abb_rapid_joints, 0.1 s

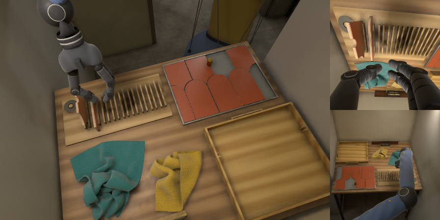R joints 113 23 -120 73 -52 26 10, 1025 -97 148, 23 30 -93, -75 66 3, 14, tips 0 -19 176, 15 17 177, -15 18 178. Torso joints 527. Base. Camera 1184 265 711, -36 -25 -90, -52 85 -3
MoveAbsJ [113.2,23.2,-120.0,72.6,-52.1,25.9,9.7], vmax, fine, tool0;
g_MoveTo 14.2;
Set_thumb [0.0,-19.0,176.4];
Set_index [15.2,17.5,177.5];
Set_middle [-15.2,17.8,178.0];
Set_torso [527.5];
Set_base [0.0,0.0,0.0];

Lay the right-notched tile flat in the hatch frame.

MoveAbsJ [113.9,22.7,-123.5,71.0,-50.4,21.9,7.1], vmax, fine, tool0;
g_MoveTo 14.8;
Set_thumb [0.0,-19.5,176.6];
Set_index [15.2,18.7,177.9];
Set_middle [-15.2,18.3,178.2];
